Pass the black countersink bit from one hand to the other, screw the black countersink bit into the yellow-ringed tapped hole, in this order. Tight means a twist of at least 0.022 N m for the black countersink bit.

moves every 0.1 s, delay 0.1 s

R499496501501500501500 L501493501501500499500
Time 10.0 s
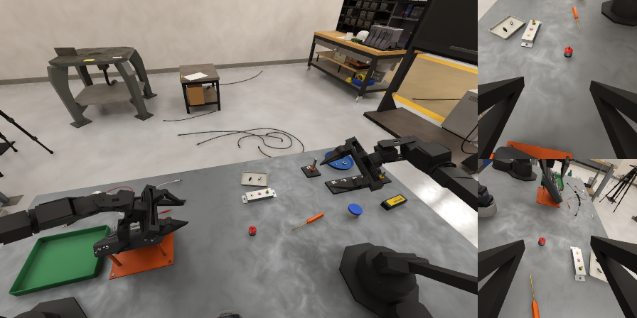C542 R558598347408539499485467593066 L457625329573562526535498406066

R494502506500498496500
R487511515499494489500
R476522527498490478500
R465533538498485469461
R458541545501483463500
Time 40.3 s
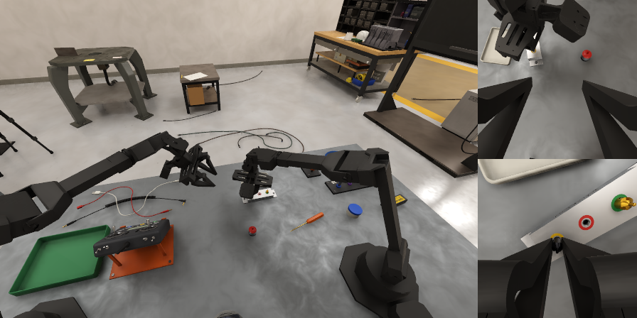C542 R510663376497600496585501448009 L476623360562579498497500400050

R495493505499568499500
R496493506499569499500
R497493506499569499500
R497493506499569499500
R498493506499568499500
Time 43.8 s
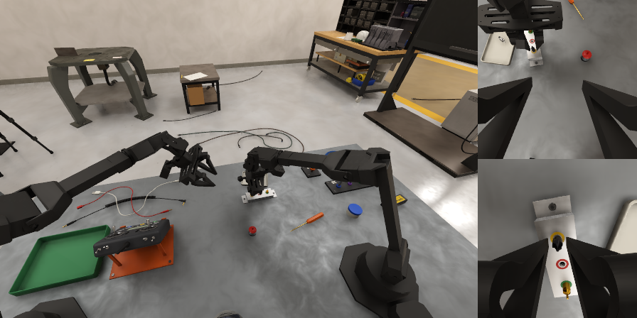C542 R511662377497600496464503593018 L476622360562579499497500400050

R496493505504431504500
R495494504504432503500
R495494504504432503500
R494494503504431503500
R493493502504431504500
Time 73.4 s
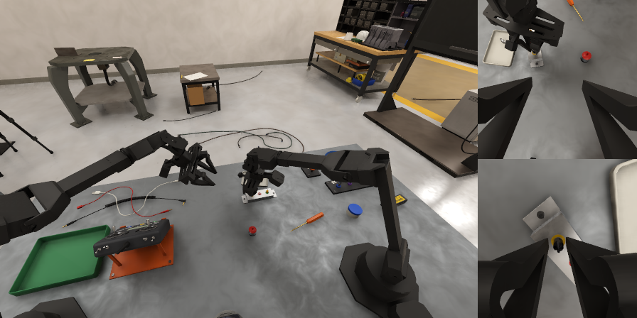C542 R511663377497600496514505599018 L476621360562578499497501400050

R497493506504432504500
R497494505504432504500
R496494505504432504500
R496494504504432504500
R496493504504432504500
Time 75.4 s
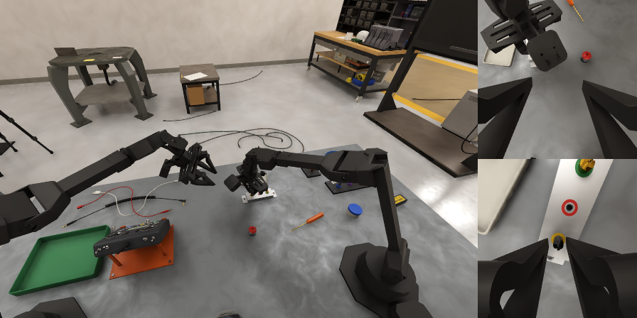C542 R510663377497600496568500427018 L476621360562578499497501400050

R499484503506432505500
R499484504505432505500
R499484504505433505500
R499484504505433505500
R498484504505445505500
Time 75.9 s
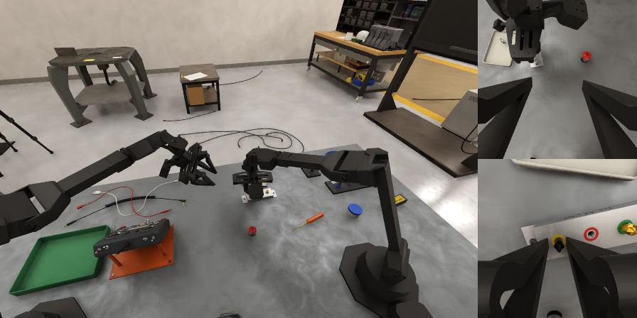C542 R510663376497600496598504521018 L476621360562578499497501400050

R498484504504466504500
hold
hold
R498484503502500503482
hold
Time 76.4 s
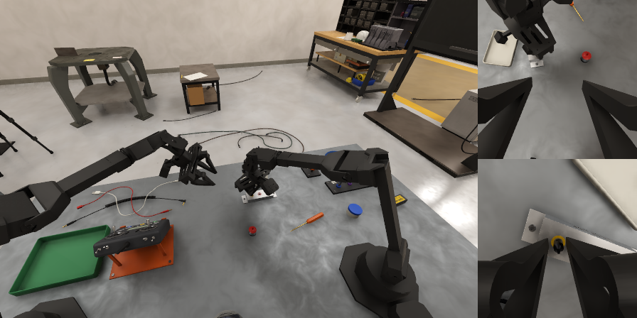C542 R510663377497600496582505557017 L476621360562578499497501400050

hold
hold
R497484503502503503500
R497485503501523502500
R497486503500546501500
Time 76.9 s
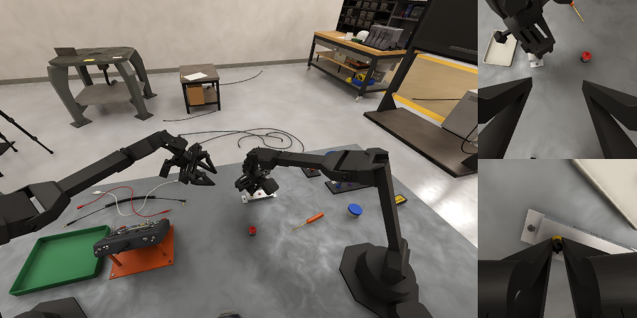C542 R510663377497600496589505545009 L476621360562578499497501400050

R496489503499563500500
R495492502498567499500
R495493502498568499500
R495493502498568499500
R495493502499568499500
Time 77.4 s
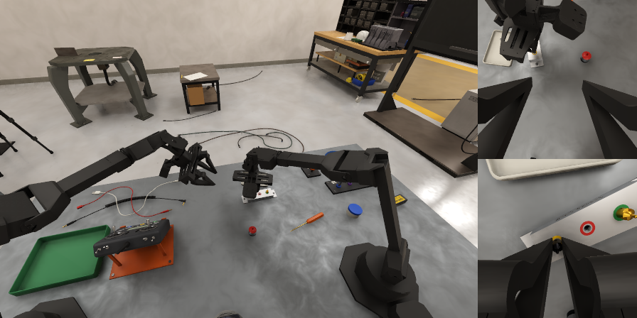C542 R510663377497600495585501448009 L476621360562578499497501400050

R495493503499568499500
R495493503499568499500
R496493504499568499500
R496493504499568499500
R496493504499568499500
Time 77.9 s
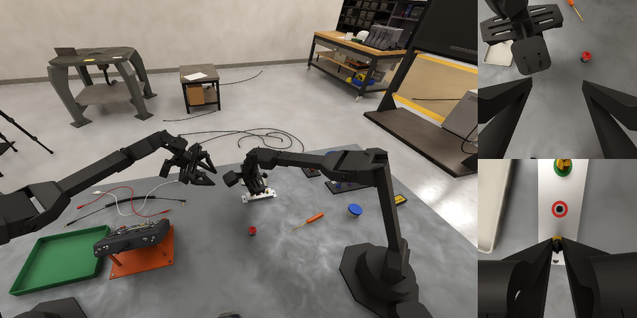C542 R510663377497600496509496400009 L476621360562578499497501400050

R496493504499568499500
R497493504499568499500
R497493504499568499500
R498492503499568499500
R497489504499569500500
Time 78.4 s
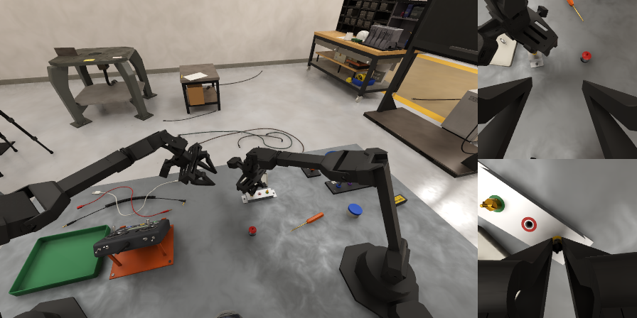C542 R510663377497600496419495441009 L476621360562578499497501400050

R497486504499569500500
R497485504499569501500
R497484504499568501500
R497483504500568501500
R498483504500568501500
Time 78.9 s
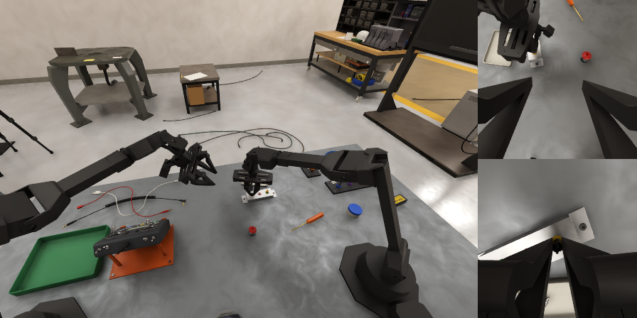C542 R510663377497600495408499539009 L476621360562578499497501400050

R497484504500569501500
R497484503500568501500
R497484503500568501500
R497484502500568501500
R496484502500568501500
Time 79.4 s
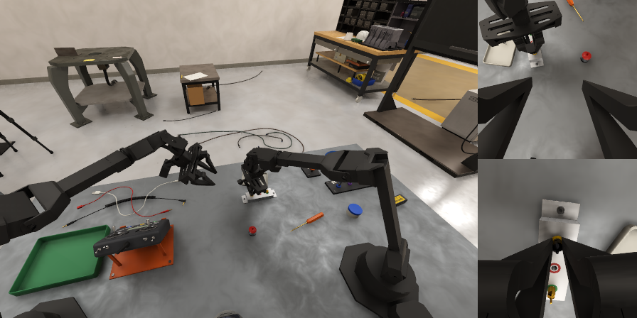C542 R510663377497600496487504599009 L476621360562578499497501400050

R496484501500564501500
R496484501501545502500
hold
R496484502502507503500
hold
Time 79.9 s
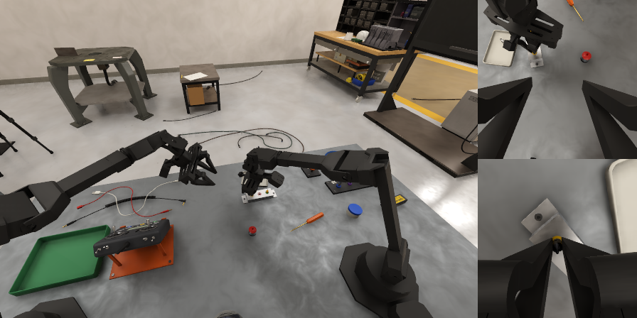C542 R510663377496600496545505589009 L476621360562578499497501400050

hold
R496484502502500503510
R496484502502500503509
hold
hold
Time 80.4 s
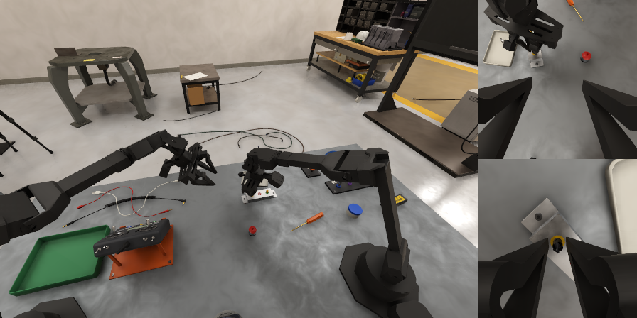C542 R511663377497600496546506589018 L476621360562578499497501400050

R496484502503496503500
R496488503503476503500
R496492503503453503500
R496493504504437503500
R496494505504433504500
R497495505504432504500
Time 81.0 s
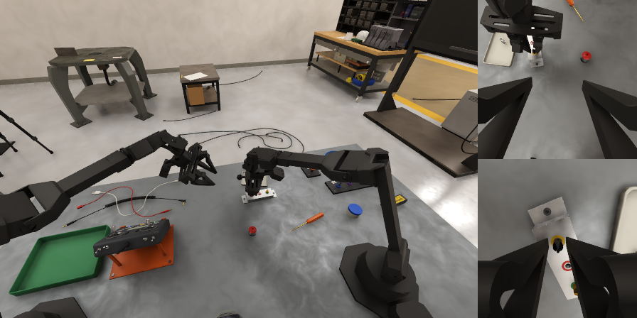C542 R510663377497600496493504600018 L476621360562578499497501400050

R498494504504432504500
R497493505504432504500
R497493505504432504500
R497493505504432504500
R497493504504432504500
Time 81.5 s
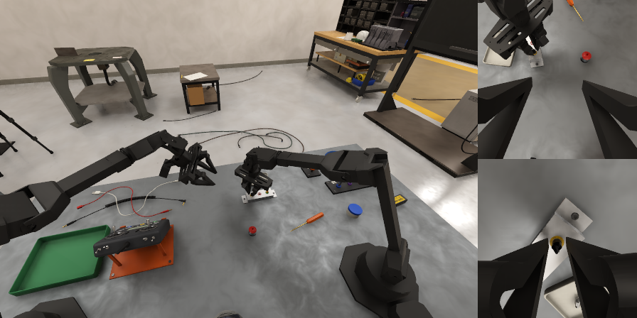C542 R510663377497600496411499545018 L476621360562578499497501400050

R496493503504432504500
R496493502504432504500
R495493502504432503500
R495493502504431503500
R495493502504431504500
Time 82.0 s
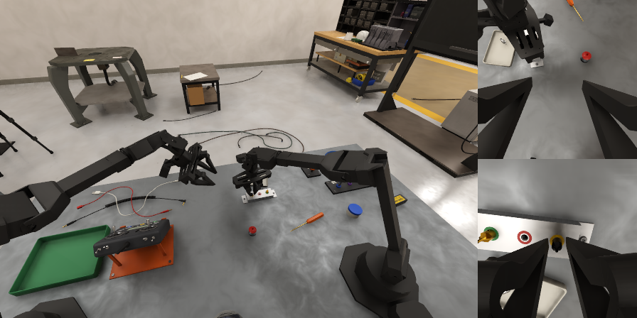C542 R510663377497600496421495439018 L476621360562578499497501400050

R495492501504431504500
R496489501505432505500
R496486501505432505500
R496485500506432505500
R496484500506431505500
